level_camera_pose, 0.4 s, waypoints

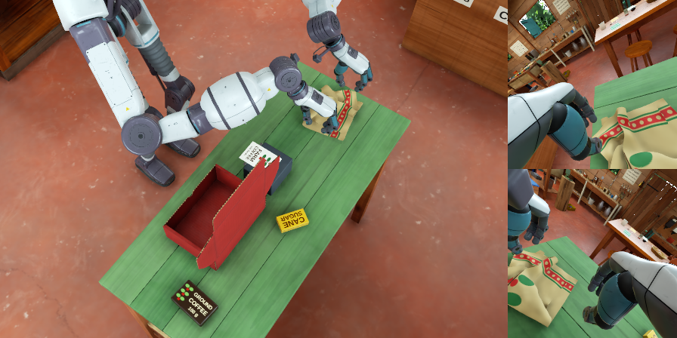R 211 1453 989, 0 100 0, 94 0 -34, 33, tips 21 31 153, 30 84 155, 6 85 154. L 338 1486 1172, 3 100 -1, -97 3 25, 33, tips 21 -31 153, 30 -84 155, 6 -84 155. Base. Camera 1565, 0 87 49, 100 0 0
R553863497500600500594500466033t500500500i500500500m500500500 L584871543503600499403503525033t500500500i500500500m500500500 B500500500

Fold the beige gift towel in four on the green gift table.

R553863497501600500594499466033 L585871544504600501401504512033t500499500
